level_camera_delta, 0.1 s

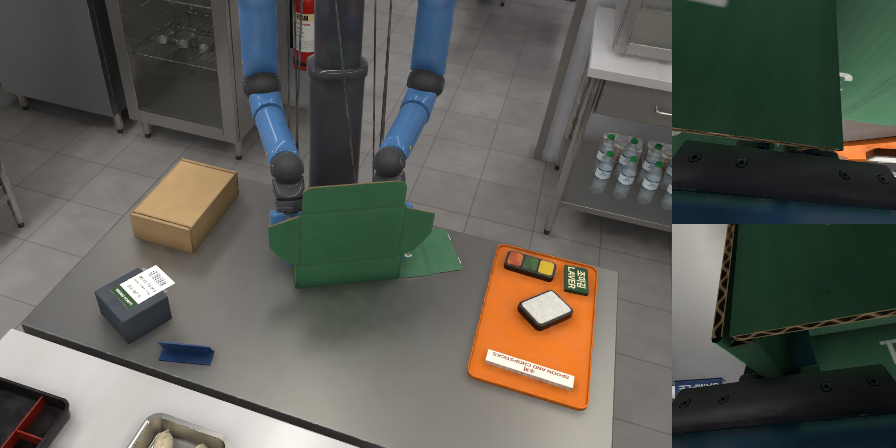R -69 1084 1106, 8 87 -48, 99 0 15, 14. L 174 1085 1138, 9 83 -55, 99 0 15, 25. Base. Camera 1111, 2 66 75, 100 -3 0

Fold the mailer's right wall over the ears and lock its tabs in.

R501500499498500500490 L500458499501500500500 B500500500
